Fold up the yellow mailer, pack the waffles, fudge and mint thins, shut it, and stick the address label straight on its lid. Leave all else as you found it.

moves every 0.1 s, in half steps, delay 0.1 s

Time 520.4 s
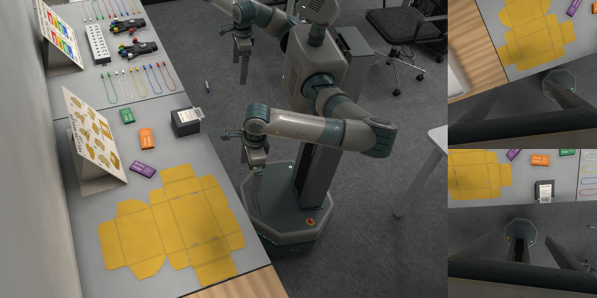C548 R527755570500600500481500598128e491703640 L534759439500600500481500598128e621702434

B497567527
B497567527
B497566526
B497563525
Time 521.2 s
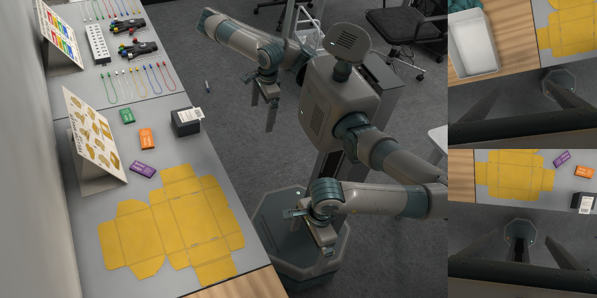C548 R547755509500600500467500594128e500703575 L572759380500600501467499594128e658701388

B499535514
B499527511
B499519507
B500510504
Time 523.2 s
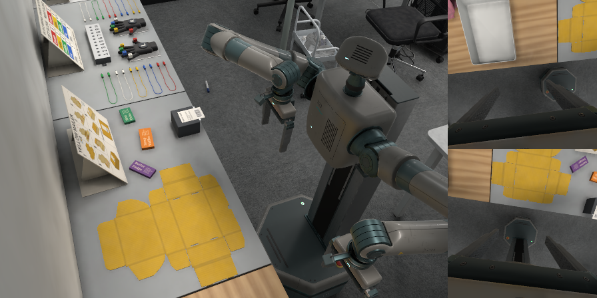C548 R553755491500600500463500593128e504703558 L590764360501600501458499591128e674707376

L548552481503490495500
L548558483505490495500
L547564485506490493500
L546572489506492493500
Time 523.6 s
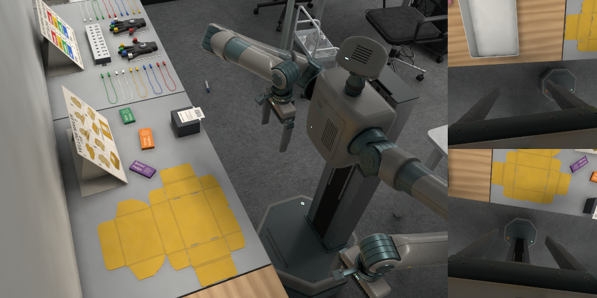C548 R553755491500600500463500593128e504703558 L598772357503600504453498588128e678716375

L543578494506492493500e520564486
L538582497506494493500e518568486
L533586502508496492500e511578482
L525590508508498492500e503582480
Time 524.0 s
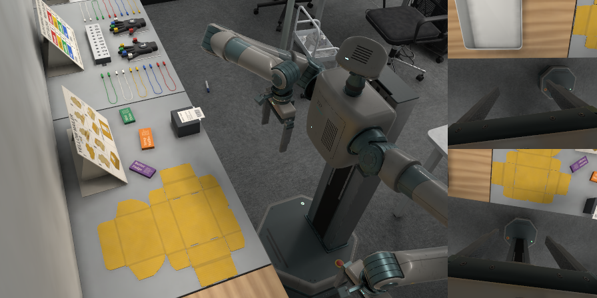C548 R553755491500600500463500593128e504703558 L604785355506600508450496586128e682725373

L506592518509500496500e493588478
L470590530513500505500e480596474
L422584547518500519500e466604471
L382572561524500529500e450606471
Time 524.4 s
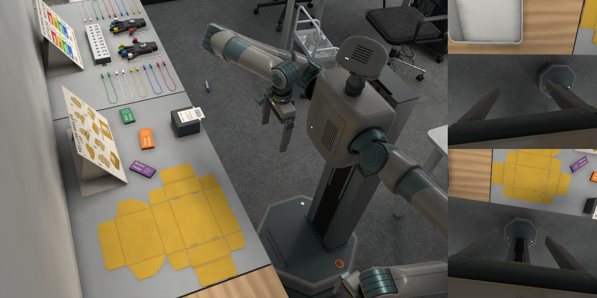C548 R553755491500600500463500593128e503703558 L604799358506599514449491586128e681738370

L352560574526500535500
L339548584528500536500e423596471
R501498504 L335538591527502533500e412588474
L336530597526502529500e401574477
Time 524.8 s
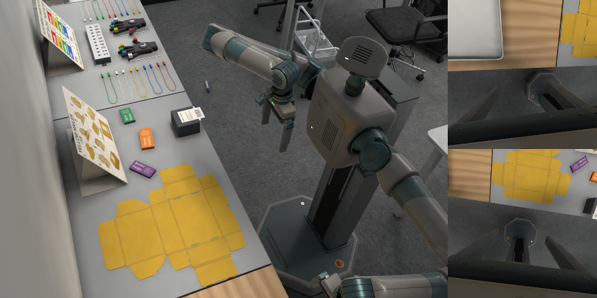C548 R553755491500600500463500593128e503703558 L582809368490596527452471583128e670754365

L337520602522504526500e391562481
L338508606521504524500e382552485
L341498611517506521500e375540489
L346488614516508518500e370530494
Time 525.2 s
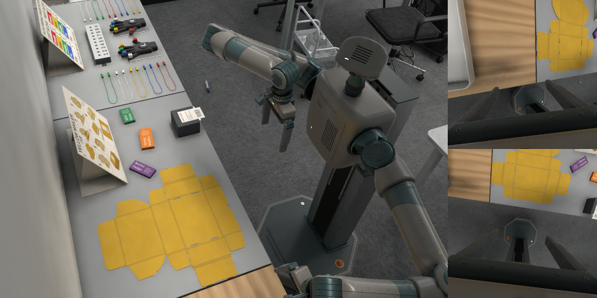C548 R553755491500600500463500593128e504703558 L556813382478589539459455579128e653763362

L354482616513510516500e369512498
L367484613508510510500e365502504
L385496605500510500500e364492509
L405514592492508492500e362482515
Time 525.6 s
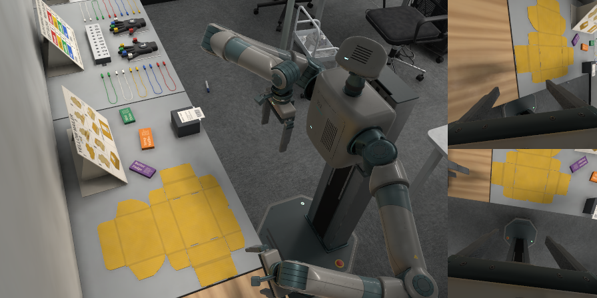C548 R553755491500600500463500593128e504703558 L534811399474585546466447578128e633764362

L421524577483508484500e363476522
L435528564478506480500e368468527
L443524554474506481500e375460531
L448520545471504483500e387458534
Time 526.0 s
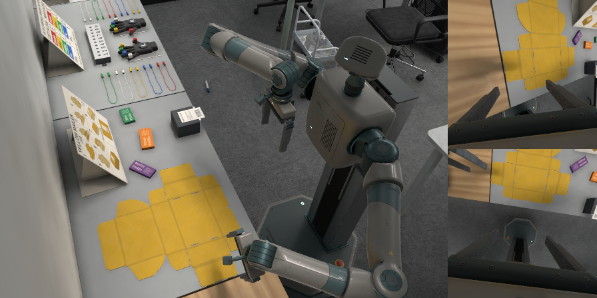C548 R553755491500600500463500593128e504703558 L521815411483590541466456583128e613760365

L454514536471504485500e394450536
L458508527470502486500e404452536
L463504518472502489500e417450537
L468500513471500491500e425450537
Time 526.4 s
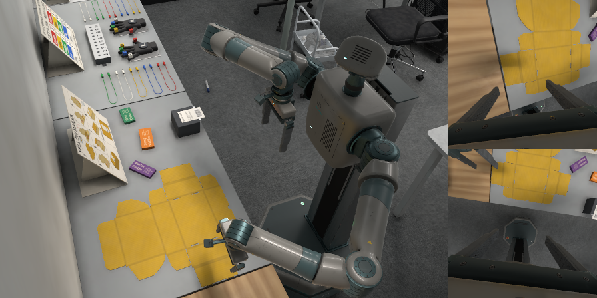C548 R553755491500600500463500593128e504703558 L513817416492596527464472589128e598752370

L471496507473500493500e431454536
L476494504475500494500e440458535
L479492501478500497500e449464531
L484492500482500498500e461470525
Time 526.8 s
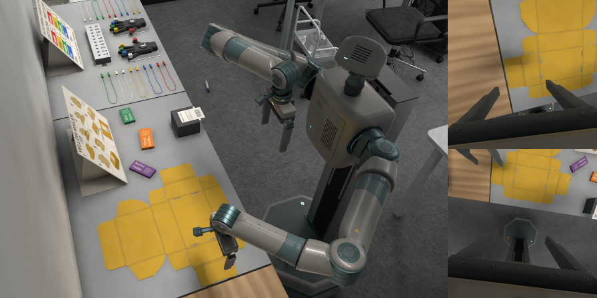C548 R553755491500600500463500593128e504702558 L509817417497599513464486592128e589745375

L488492499486500499500e472474520
L492494500490500500500e478486515
Le485490511
hold
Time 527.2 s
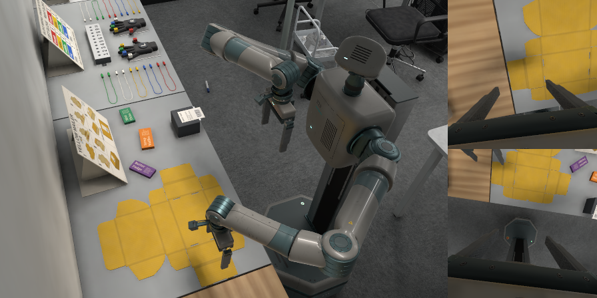C548 R553755491500600500463500593128e504702558 L507817416498600506463494593128e585742377

L501498502498500500500
hold
hold
hold
